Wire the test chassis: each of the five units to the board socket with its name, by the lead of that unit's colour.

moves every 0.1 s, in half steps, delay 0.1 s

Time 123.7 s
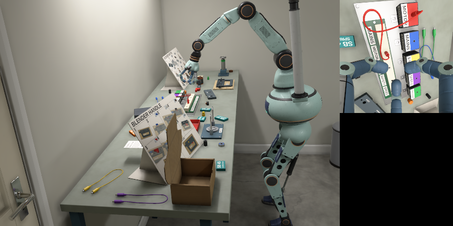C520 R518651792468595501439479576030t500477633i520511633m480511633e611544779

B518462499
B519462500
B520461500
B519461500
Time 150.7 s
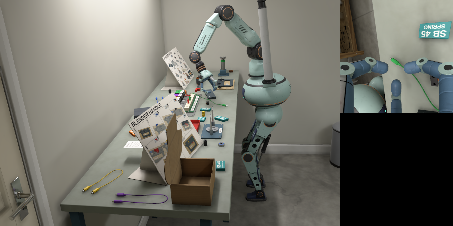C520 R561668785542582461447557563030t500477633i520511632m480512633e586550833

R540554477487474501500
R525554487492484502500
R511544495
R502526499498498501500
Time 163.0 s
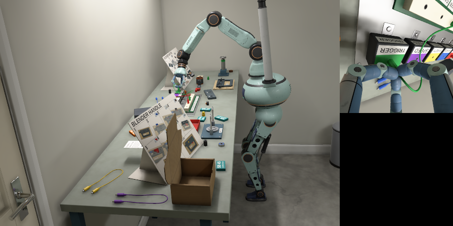C520 R503676854478582448466443425001t500494629i509504633m491504633e575561871

Ri507506499m493505499
Rt500492502i508506501m492506501
Ri504503501m496503501
Ri501500500m499501500
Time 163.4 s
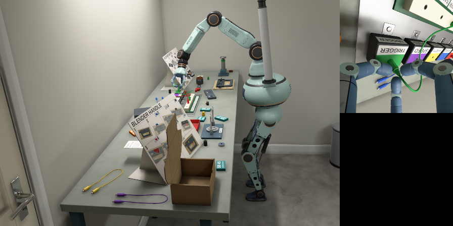C520 R504676855478582448466443425018t500483632i515509632m485508632e575561871

hold
hold
R500486500t500495500i504502500m496502500
R500472500
R502464499
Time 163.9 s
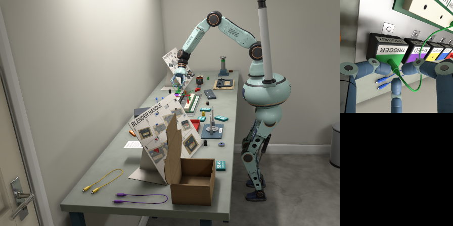C520 R504675855478582448466443425022t500481633i516509632m483510632e575560871

R502460499
R497446499502498499500
R495434498507496501500
R487438495517492503500
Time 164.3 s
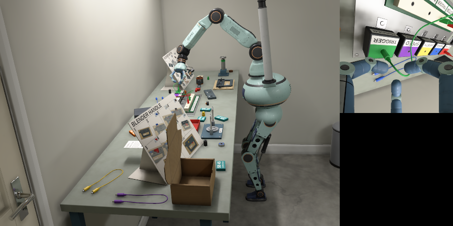C520 R503664855479583449467444424030t500477633i520511632m480511633e581553869

R477454493527490505500
R471480494533488505500
R471502494535486504500
R473514493534484502500
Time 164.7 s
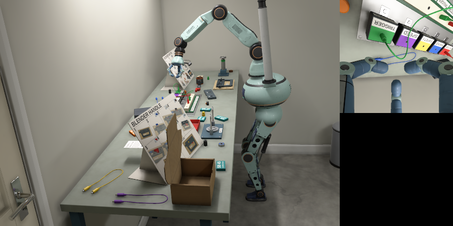C520 R499656854479590462474458413030t500477633i520511632m480511633e583551864

R473518493534484502500
R473520493534484502500
R472518491534486502500
R473518490536486501500
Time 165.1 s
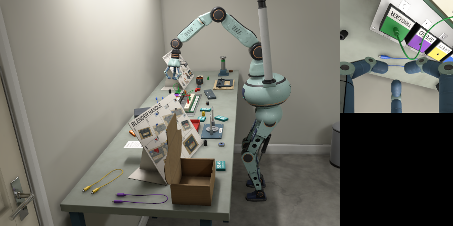C520 R493660853482597486487484402030t500477633i520511632m480511633e578555857

R476516491535486499500
R479516492535484499500
R479514492535484499500
R481512491534486498500
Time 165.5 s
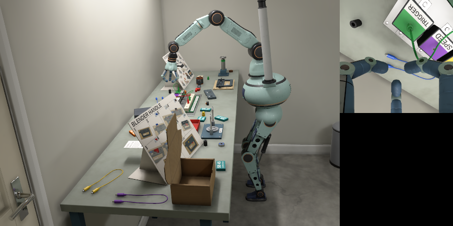C520 R487664852483598510498510400030t500477633i520511632m480511633e573560850

R481514491536486497500
R481512491536486497500
R483512492535488495500
R486516493535488495500
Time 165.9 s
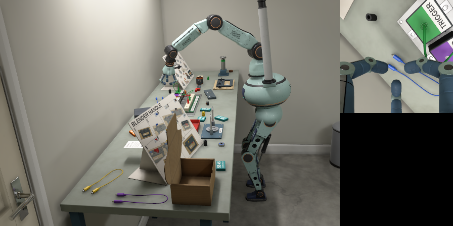C520 R483666852483594530508532405030t500477633i520511632m480511633e570565844

R486524493535488495500
R488540492532488494500
R488554492530490493500
R492554497518494496500
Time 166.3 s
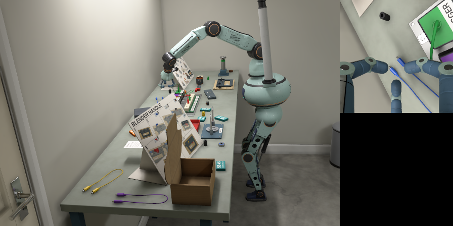C520 R480671851484584551518553418030t500477633i520511632m480511633e564575836

R497546499509496500500
R500524500503498501500
R502508499
hold
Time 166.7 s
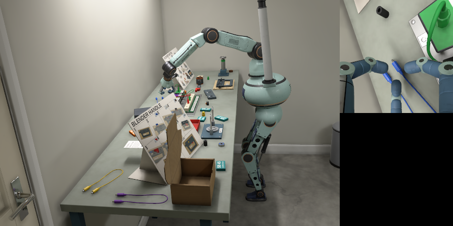C520 R479680851484580558522560423030t500477633i520511632m480511633e561584833

hold
R488510503
R474520505500498500500
R468532508
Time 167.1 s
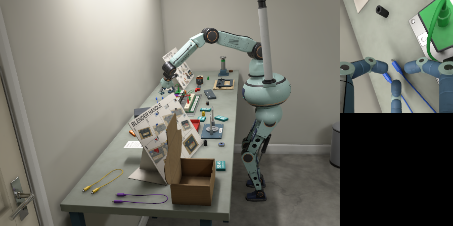C520 R478681851483580558522560423030t500477633i520511632m480511633e560587833

R471536509500498500500
R480538505
R488534503
R496524500
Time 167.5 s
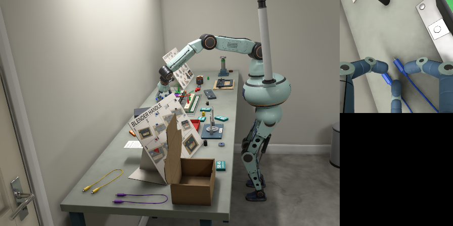C520 R473688852483580558523560423030t500477633i520511632m480511633e557595834

R498516501
hold
R500502500
hold
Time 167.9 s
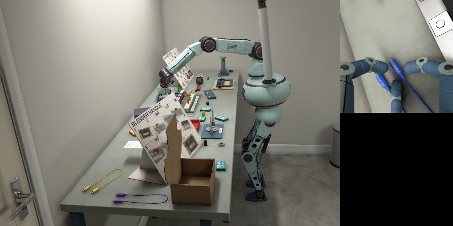C520 R472691852483580558523560424030t500477633i520511632m480511632e556598834

hold
R500504500t500506500i496498500m504498500
R498504501
R498506501m504498500
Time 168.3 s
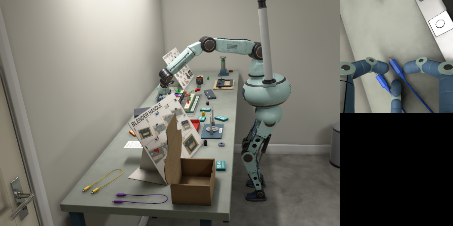C520 R472692852483580558523560424026t500479633i519510632m481510632e556598834

R498508501t500504500i496499500m504498500
Rt500503500i496499500m504498500
Rt500503500i496499501m504499501
Rt500504500i496500501m505499501
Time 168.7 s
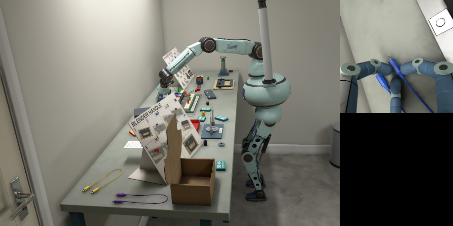C520 R472692852483580557523560423016t500484633i515507632m485507632e556599834

Rt500504500i496500501m505499500
Rt500502500i495499500m505498500
Rt500499500i499501500m505498500
Rt500501499i498500499m501499499
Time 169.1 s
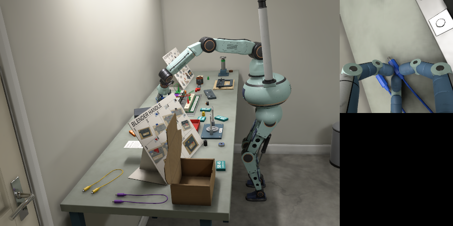C520 R472692852483580558523560423010t500487633i513506634m489506633e556599834

R499500503t500504497i494499496m504498496
R499494503i493498496m505498495
R499490503
R500488500i495497497m505498497
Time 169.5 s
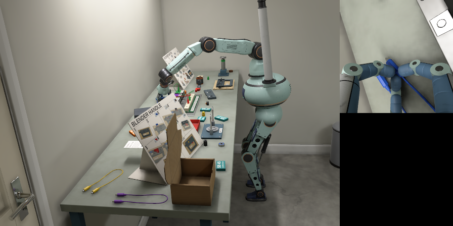C520 R472691853483580558523560424006t500489631i510505632m491505632e556598834

R500486500t500502500m506498496
R498480501498500501500i495498497m507497496
R498462501497500503500t500503499i493497495m507497495
R497440503495502504500
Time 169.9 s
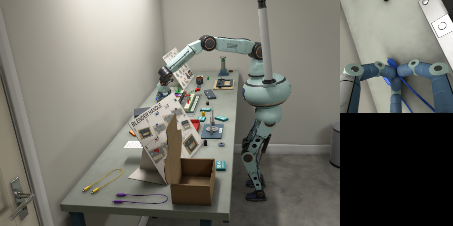C520 R472687853482580557523560423004t500491630i511504632m492504631e557596834

R496420506492504506500t500502499
R495404509489504509500
R494396511486506513500
R491394513482508517500i492498495m507497495
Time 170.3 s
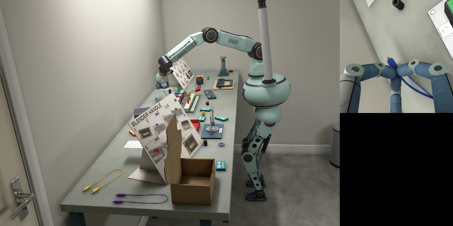C520 R470666854478583551516555418003t500492630i511504632m492504631e562579838

R490398516480510518500
R490398516478510519500t500502499
R490404516478510519500t500503498i491497494m508496494
R489408514478510519500
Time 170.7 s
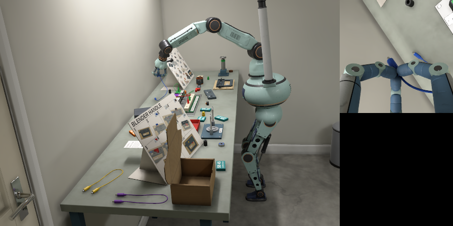C520 R468647857470586541504544410003t500492630i510504632m492504631e568568842

R492432510482508515500t500503499
R493454508487506510500
R495478504
Ri491497494m509496494
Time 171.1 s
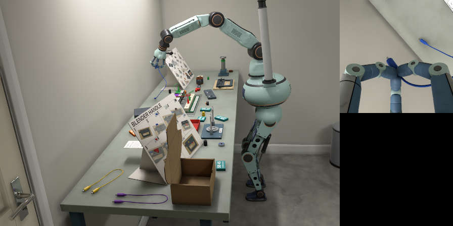C520 R466634859463587533495533406002t500493629i510504632m492504632e573560847

hold
hold
hold
hold
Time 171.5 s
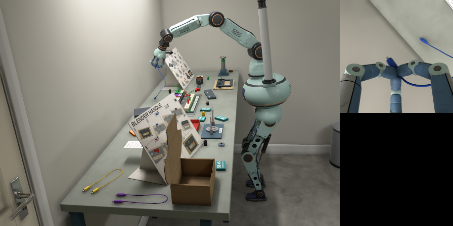C520 R466634859463587533495533406002t500493629i510504632m492504632e574560847

hold
R497490503495504504500
R494476507491508509500
R493456510486512513500
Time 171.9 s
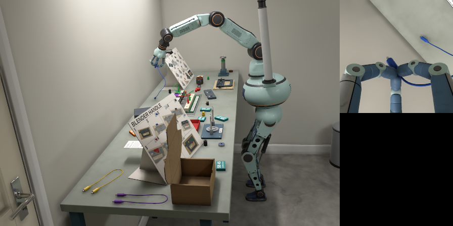C520 R466632859462587532492531405002t500493630i510504632m492504632e574559847

R494436507482514517500
R495412504476518520500
R495400502474520521500
R492396497473520519500
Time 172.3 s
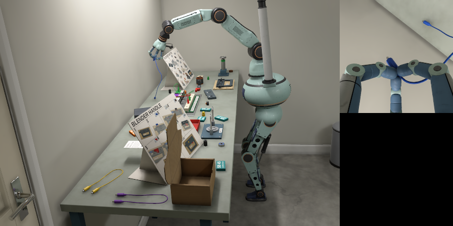C520 R464617860454585524477515404002t500493630i510504632m492504632e579554850

R492396488475520518500
R494400478475522518500
R497408469473522517500
R496418458472522515500
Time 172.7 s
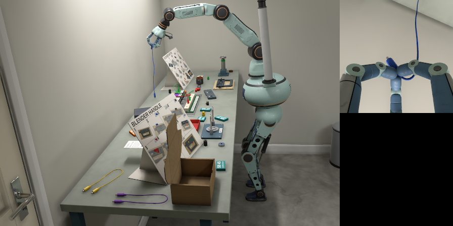C520 R462595857445582516461493408002t500493629i510504632m492504632e583550851

R497432451471520513500
R497446440470520512500
R497458431470522512500
R496468420469522510500
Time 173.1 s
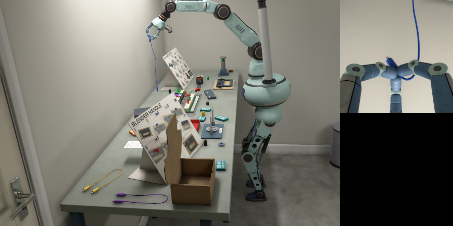C520 R461581845439579508449469420002t500493629i510504632m492504632e584549849

R498476415470522507500
R498488415469522505500
R497502422470522503500
R500524428470522501500
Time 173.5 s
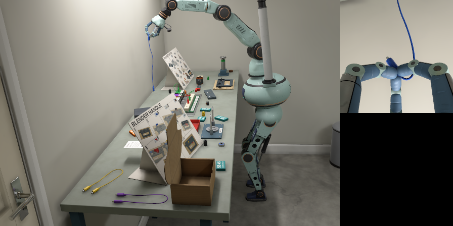C520 R461577827436577502439450438002t500493629i510504632m492504632e584550843

R503544435473522499500
R506550451479518498500
R509550463486514498500
R511548471490510498500
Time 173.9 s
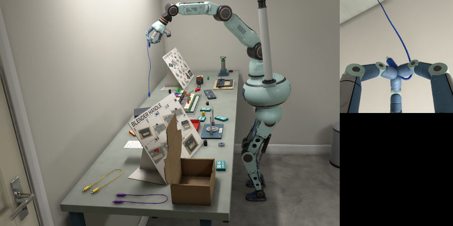C520 R461586814436577498431442458002t500493629i510504632m492504632e584550838

R511548471490510498500
R512548473490510498500
R515550475490510498500
R517550479491510495500
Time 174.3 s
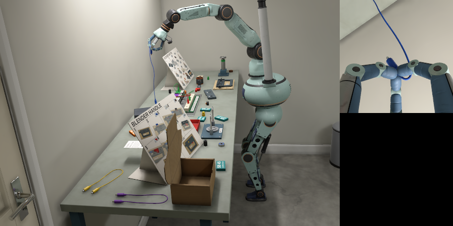C520 R464598807437578498427440469002t500493629i510504632m492504632e586549836

R519552478491512495500
R527562477489516496500
R538570474489518496500
R551566472489518496500
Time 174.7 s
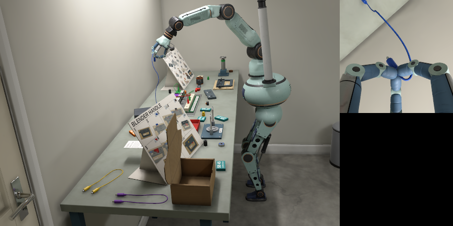C520 R469609803439579498423440480002t500493630i510504632m492504632e587548835

R557558472491518495500
R564550471494516496500
R569550468494514496500
R571548468494514496500
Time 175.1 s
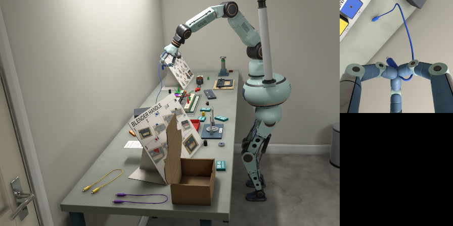C520 R484623795441580502420441495002t500493630i510504632m492504632e594544832

R566550467497514497500
R566552466497514497500
R563554465497514497500
R558558467497514499500
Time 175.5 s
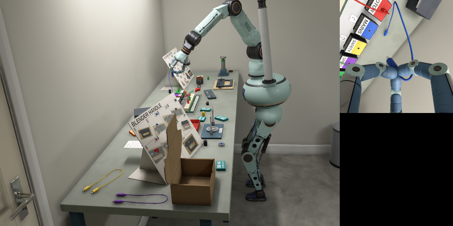C520 R496632789442581505419442504002t500493630i510504632m492504632e597543830

R554564469497512499500
R547572472497510499500
R538580478497510499500
R531588481
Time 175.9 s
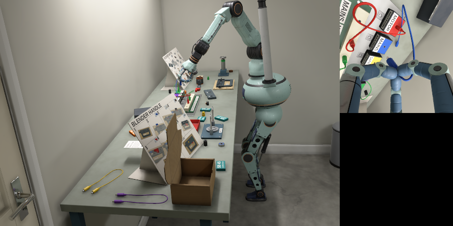C520 R507647783442581509420442511002t500493630i510504632m492504632e598544824

R529592482500502500500
R527596483
R526590484
R516554491
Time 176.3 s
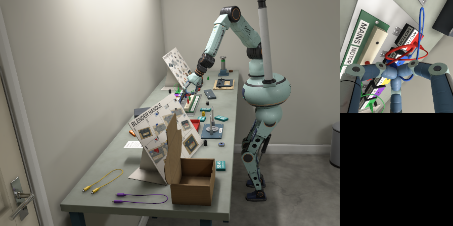C520 R513667779442581510420442513002t500493630i510504632m492504632e593552816

R506518499
R501502502
hold
hold
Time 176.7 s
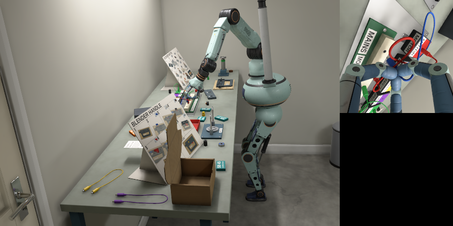C520 R515671778442581510420442513002t500493630i510504632m492504632e591555813

hold
hold
R499506498497500497500
R498514496496498495500
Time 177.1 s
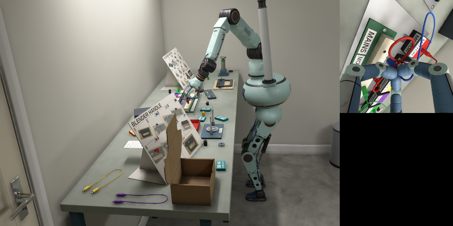C520 R514672778443581509420442513002t500493630i510504632m492504632e591555813

hold
R500504500
hold
hold
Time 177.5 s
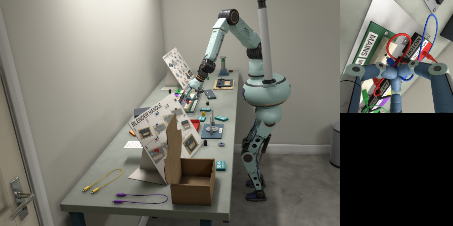C520 R514674778444583508419444514002t500493630i510504632m492504632e590556813

hold
R499506498
R497514499
R496516502
